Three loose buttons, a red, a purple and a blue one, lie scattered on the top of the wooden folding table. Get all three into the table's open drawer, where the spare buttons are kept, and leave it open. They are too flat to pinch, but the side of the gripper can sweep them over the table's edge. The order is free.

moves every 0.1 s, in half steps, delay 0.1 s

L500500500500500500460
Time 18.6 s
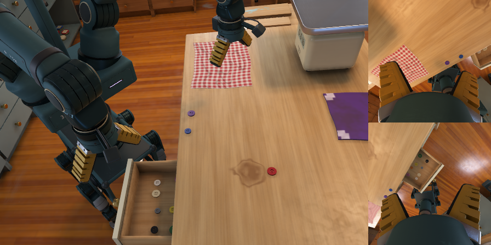C547 R446621344500600500426500432087e383558398 L517632439500600500426500432087e463551495

R487500497 L506504484497496497460
R465500493 L518512458492490492460
R439500487 L529522435486486487460
R424500485 L535532419483482484460
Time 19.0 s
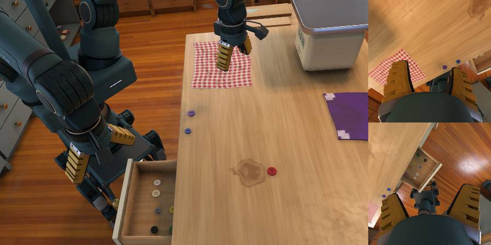C547 R443620344500600500426500432087e380556398 L519633435503600497429500430069e464552493

R419500484 L537542412482480480460
R424500487 L539546409484480477460
R437500489 L539548411484480477460
R454500491 L538550414484480479470
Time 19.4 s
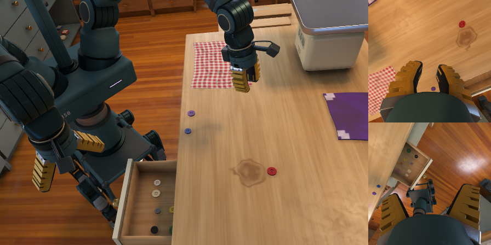C547 R425621341500600500426500432087e369551399 L528642415519597487440500420018e468559481

R474500494 L536554414484482479500
R489500497 L534556415486482477500
L534558417488482476500
L534560417488480478500
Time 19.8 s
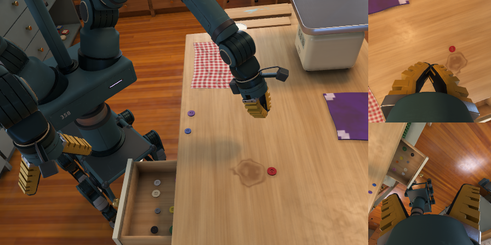C547 R420621340500600500426500432087e365549399 L535654397535592481451500413000e468569466

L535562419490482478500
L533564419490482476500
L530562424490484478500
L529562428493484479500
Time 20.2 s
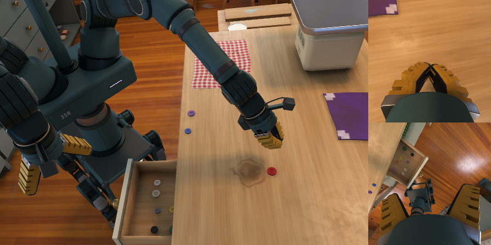C547 R420621339500600500426500432087e365549399 L542667381551584480463500407000e466587448

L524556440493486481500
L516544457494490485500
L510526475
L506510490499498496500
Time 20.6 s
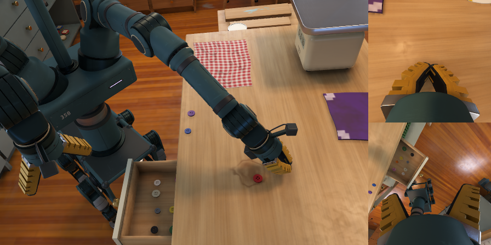C547 R420621339500600500426500432087e365549399 L546677370561577482471500404000e463609438

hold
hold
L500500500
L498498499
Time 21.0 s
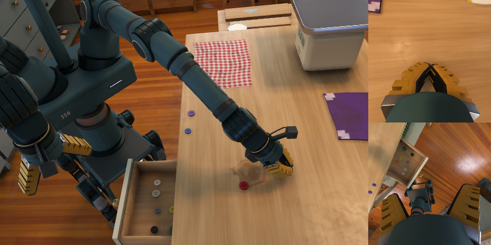C547 R420621339500600500426500432087e365549399 L546678369562576482472500404000e463612438

L482486492501500504500
L462472481502500508500
L441480470503500512500
L429500467504500515500
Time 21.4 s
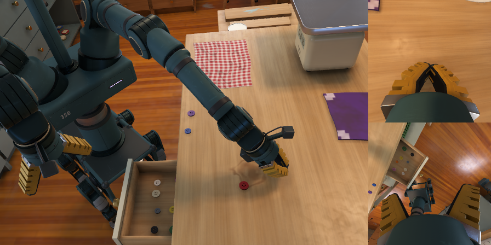C547 R420621340500600500426500432087e365549399 L542675367560578482472500404000e462609437

L441518472505500513500
L462524483504500509500
L481518490
hold
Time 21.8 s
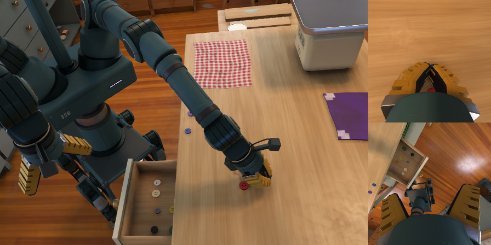C547 R420621339500600500426500432087e365549399 L531677361553584485472500404000e458610434

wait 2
L500500500
hold
L494502491497500497500
L488506485496500493500
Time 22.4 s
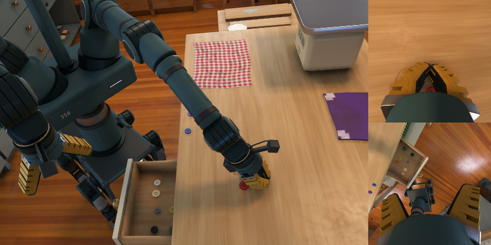C547 R420621340500600500426500432087e365549399 L530678361552584485472500404000e458611434

L488506487
hold
hold
hold
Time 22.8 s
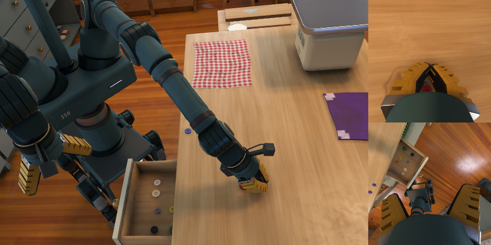C547 R420621339500600500426500432087e365549399 L528679359555582484472500404000e456611432

hold
L498504499
L496508501
L496510501
L498510501
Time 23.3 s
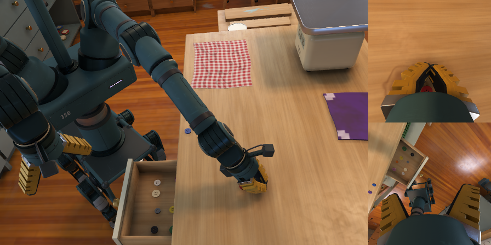C547 R420621340500600500426500432087e365549399 L528680359555582484472500404000e455611432

L498510501
L500512500
L500510500
L500500500
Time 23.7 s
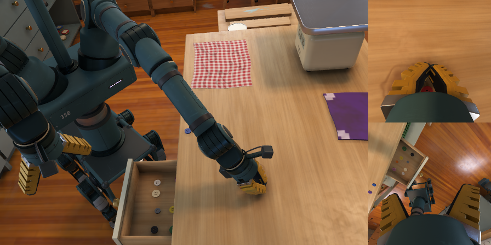C547 R420620340500600500426500432087e365549399 L527681359555582483472500404000e455612432

hold
hold
hold
hold
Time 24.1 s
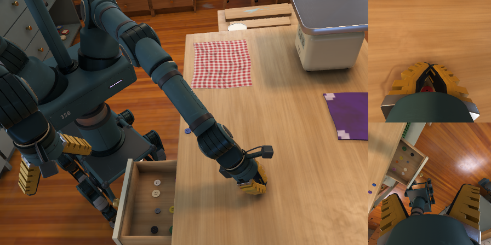C547 R420621340500600500426500432087e365549399 L527681359555582484472500404000e455612432

hold
L488500503
L475500507501500502500
L463502510503496512500
L462502512506490521500
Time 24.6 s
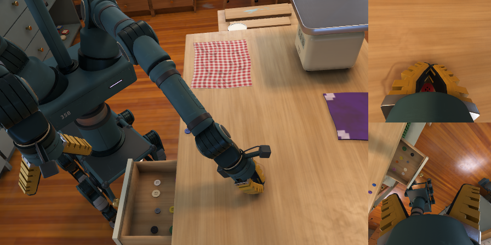C547 R420621340500600500426500432087e365549399 L525681360555582484472500404000e454609432

L460504512508488529500
L456504513509486533500
L452504514509488535500
L452506513508488537500
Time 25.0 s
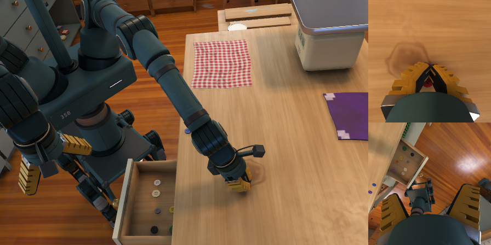C547 R420621340500600500426500432087e365549399 L516682362539592491479500402000e455606433

L451504511505490536500
L451504509504490532500
L448504507504490524500
L446502508503490518500
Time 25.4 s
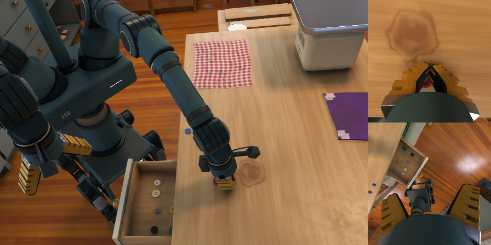C547 R420621340500600500426500432087e365549399 L506682365516599498487500401000e457606434

L444502506502490514500
L446502506502492514500
L446502506501492512500
L445500504501494510500
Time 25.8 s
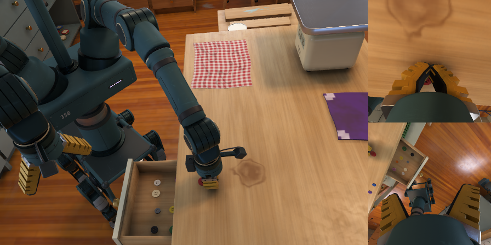C547 R420621340500600500426500432087e365549399 L495683366505600500494500400000e456601435

L443500502500494506500
L447500503501494502500
L447500501
L447500501
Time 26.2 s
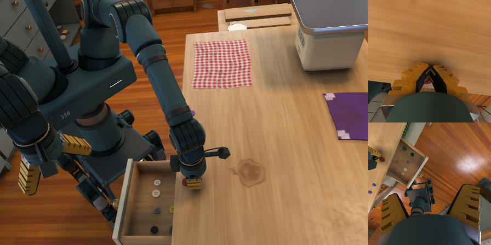C547 R420621339500600500426500432087e365549399 L483683367500600500499500400000e452594435

L448500499
L451498500
L463490499
L479480499
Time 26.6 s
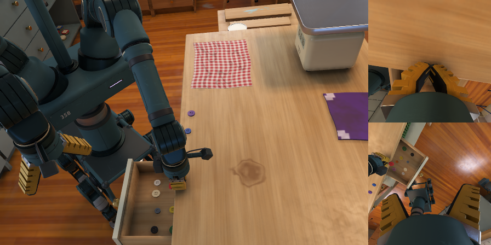C547 R420621340500600500426500432087e365549399 L474683367500600500499500400000e447589434

L494484500
hold
hold
hold
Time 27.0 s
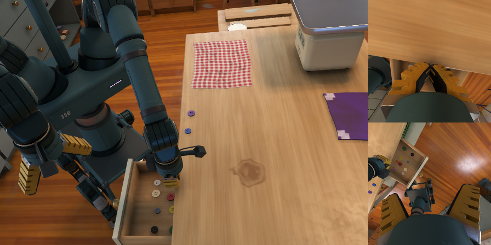C547 R420621340500600500426500432087e365549399 L470680367500600500499500400000e445586434

L503492512500490500510
L506484521500480500507
L506480531498470501500
L505482536500464500500
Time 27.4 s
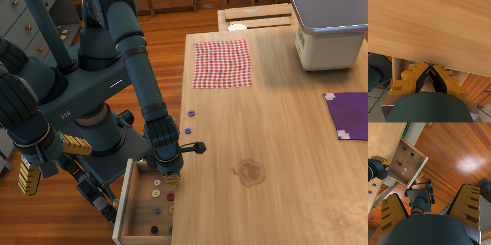C547 R420621339500600500426500432087e365549399 L470679368500600500504500400000e445584435

L506486538500462500500
L508486537500462500500
L506488538501462502500
L506488538501462502500
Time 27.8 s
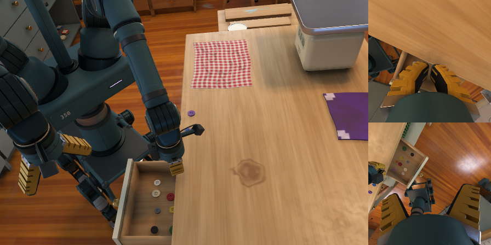C547 R420621339500600500426500432087e365549399 L471675377500600500532499405006e444576439

L506490538502462499500
L503492536500464500500
L503494536500464500500
L506494538500462500500
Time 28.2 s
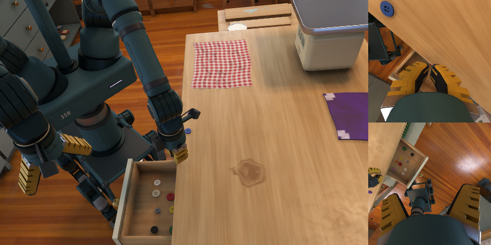C547 R420621340500600500426500432087e365549399 L472673384500600500556500417006e442571443

L503494536502462499500
L503496536500462500500
L503498534500464500500
L503498536500462500500
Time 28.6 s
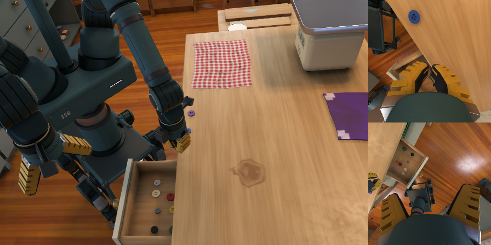C547 R420621339500600500426500432087e365549399 L473672392500600500577500436006e441566445

L503498534500462500500
L503500534502462499500
L503502534502462499500
L503502534500462500500
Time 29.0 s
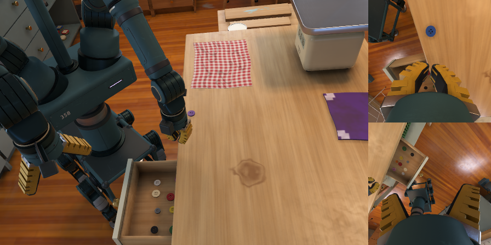C547 R420621340500600500426500432087e365549399 L474672399500600500590500456006e439563447

L503504534500464500500
L503504534500464500500
L502506532500462500500e501492510
L503506534500462500500e503492510
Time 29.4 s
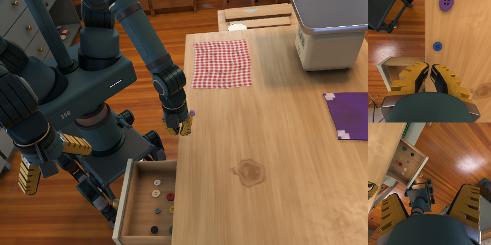C547 R420621340500600500426500432087e365549399 L474672407500600500599500486006e437560449

L503508534501464502500
L502508532500462500500
L504510532500462500500
L502512531500462500500
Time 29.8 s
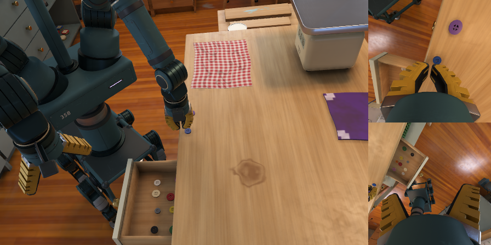C547 R420621340500600500426500432087e365549399 L475674413500600500600500510006e437559450

L504514530500464500500
L501516529500466500500
L502514522502474499500
L502512516502482499500
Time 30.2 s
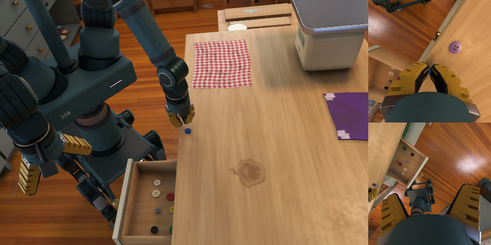C547 R420621340500600500426500432087e365549399 L475677420500600500592500539006e437559450

L500506508500490500500
hold
L500500500
hold
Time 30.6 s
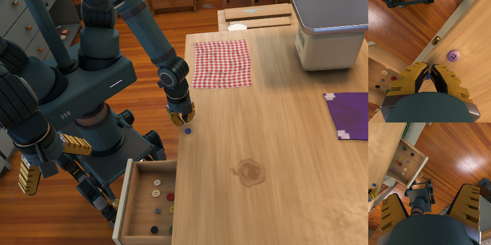C547 R420621340500600500426500432087e365549399 L476678422500600500588500547006e437559450

L500502500
L497512503
L495522503
L498522501
L503516495
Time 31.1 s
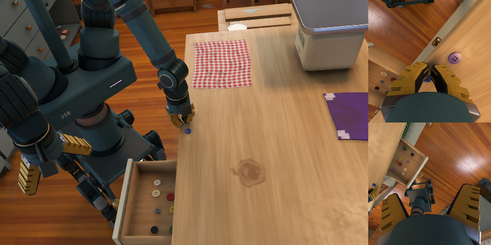C547 R420621340500600500426500432087e365549399 L475680423500600500588500547006e438561449

L507508488
L510502483500502500500
L513500478500512500500
L516500475500524500500
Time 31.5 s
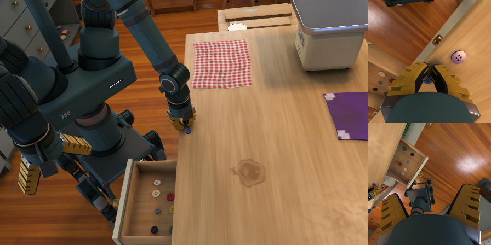C547 R420621340500600500426500432087e365549399 L476683421500600500588500547006e439563447

L519500470500532500500
L521500468500536500500
L520500464500538500500
L515500463500538500500
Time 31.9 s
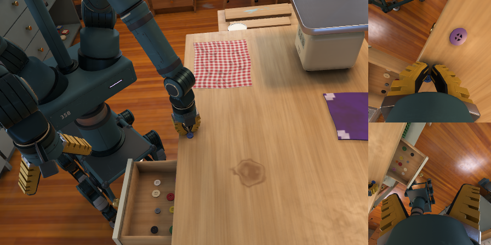C547 R420621340500600500426500432087e365549399 L480683415500600500596500527006e441566446

L513500462500538500500
L511500462500538500500
L509500463500536500500
L505500462500536500500
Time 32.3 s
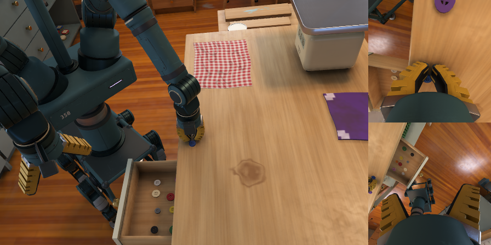C547 R420621340500600500426500432087e365549399 L483683408500600500600500503006e444569444

L502500460498538501500
L500500461498536501500
L496500462500536500500
L494502462500536500500
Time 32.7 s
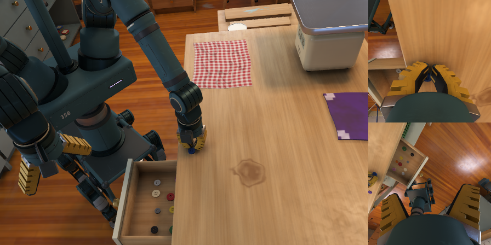C547 R420621340500600500426500432087e365549399 L484683398500600500596500473006e445573443

L490502461500538500500
L490500463500536500500
L486500462500538500500
L484500463500538500500
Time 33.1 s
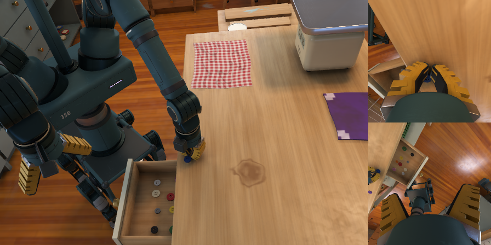C547 R420621340500600500426500432087e365549399 L482683391500600500585500448006e446576440

L480500464500538500500
L479500466498534501500
L473500468498528501500
L467500467500520500500
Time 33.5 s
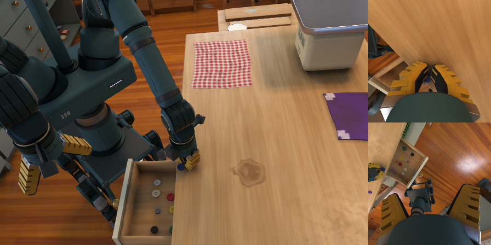C547 R420621340500600500426500432087e365549399 L478683383500600500569500427006e445579438

L462500466
L463500470e485508489
L474488478
L485480489
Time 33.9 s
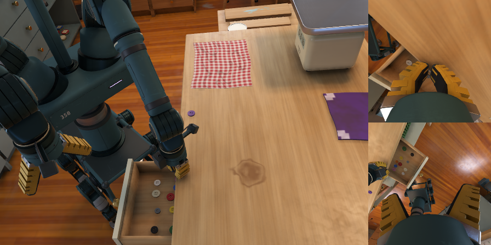C547 R420621339500600500426500432087e365549399 L471683376500600500562500421006e442581436

L495482495
hold
hold
hold
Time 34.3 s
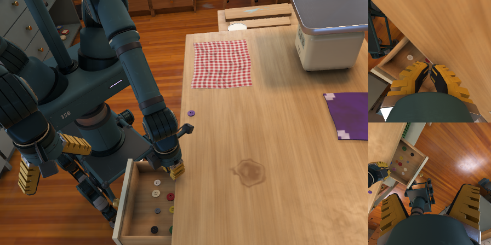C547 R420621340500600500426500432087e365549399 L469680375500600500562500421006e441580436

hold
hold
L503490518500490500500
L506480538500478500500
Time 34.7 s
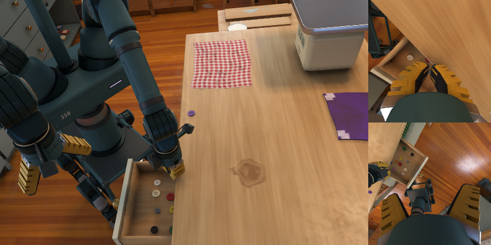C547 R420621340500600500426500432087e365549399 L469680375500600500562500421006e441580436

L508476556500470500500
L508478562500466500500
L509482566500462500500
L509484566500460500500
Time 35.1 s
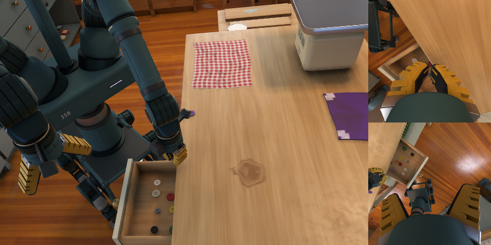C547 R420621340500600500426500432087e365549399 L470676385500600500576500435006e440571441

L509486568500460500500
L509488566500462500500
L509492566502462499500
L507494566502462501500
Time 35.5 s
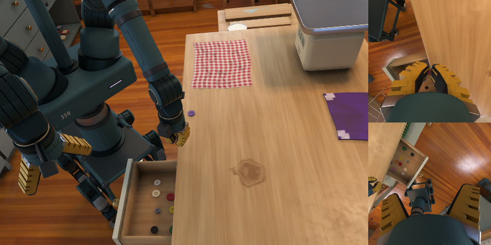C547 R420621340500600500426500432087e365549399 L472673397500600499590499456006e439563448

L507496566501462502500
L509498566500460500500
L508502564502460499500
L508504562502462499500
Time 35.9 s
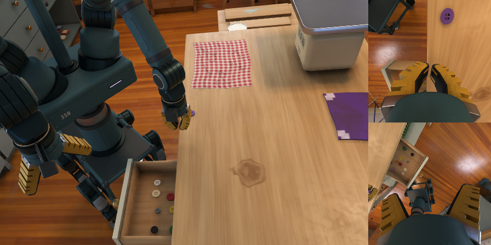C547 R420621340500600500426500432087e365549399 L474672413500600500599500486006e438557453

L508506562500462500500
L508508562500462500500
L508510564500462500500
L508512564500462500500
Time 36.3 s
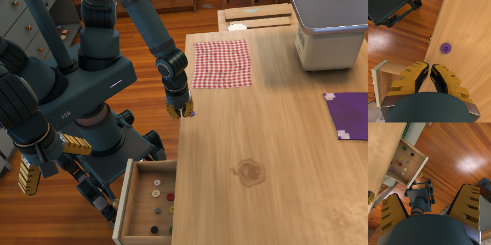C547 R420621340500600500426500432087e365549399 L476673426500600500599500514006e439554457

L510516562500462500500
L508520556502466499500
L507518544502474499500
L504516530500480500500
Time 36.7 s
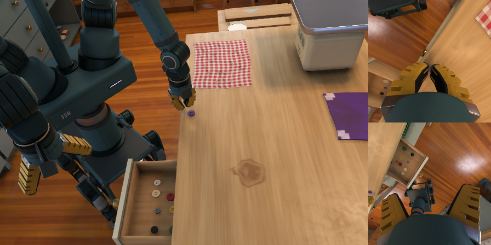C547 R420621340500600500426500432087e365549399 L477676439500600500592500540006e442553460

L502510516
L500504506500496500500
hold
hold
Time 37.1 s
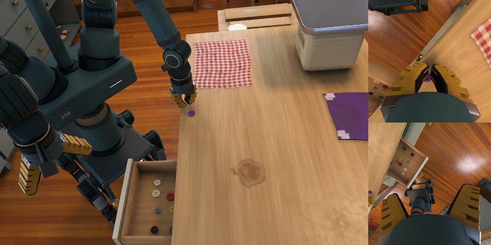C547 R420621340500600500426500432087e365549399 L478678443500600500587500549006e444554461

L500512500
L500522500
L501524498
L502516493
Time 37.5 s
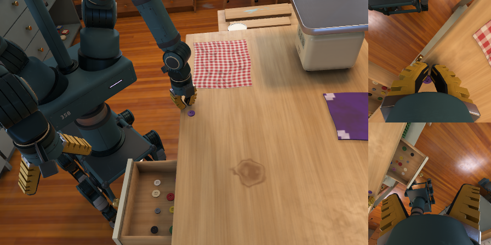C547 R420621340500600500426500432087e365549399 L478681443500600500587500549006e445555460

L505508488
L510502483500502500500
L518500475500512500500
L524500467500522500500
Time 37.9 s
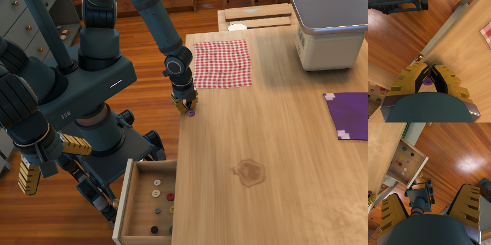C547 R420621340500600500426500432087e365549399 L479683441500600500587500548006e446558458

L525500460500530500500
L523500455500532500500
L522500449500534500500e513518488
L522502449500534500500
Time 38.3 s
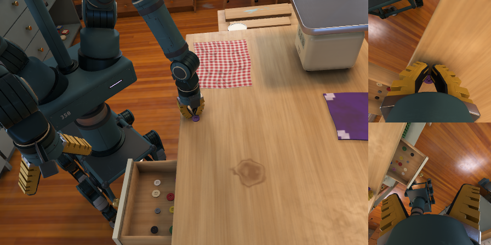C547 R420621340500600500426500432087e365549399 L484683433500600500595500530006e448561455

L519500447500534500500
L513500447500534500500
L509500446500534500500
L507502449498534501500
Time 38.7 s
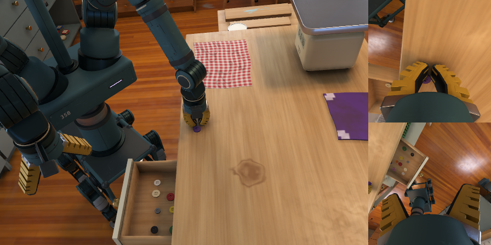C547 R420621340500600500426500432087e365549399 L488683421500600501600500506006e450565452

L505500447498534501500
L502500444500534500500
L496500445500534500500
L492500446500534500500
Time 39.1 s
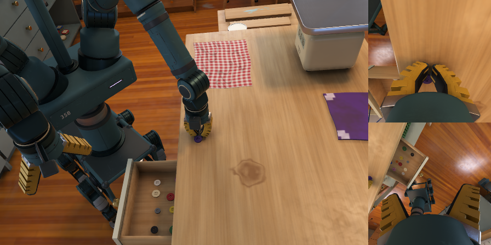C547 R420621340500600500426500432087e365549399 L489683410500600500598500481006e450569448

L490500447500534500500
L488500445499534498500
L482502447498534501500
L481500451498534501500
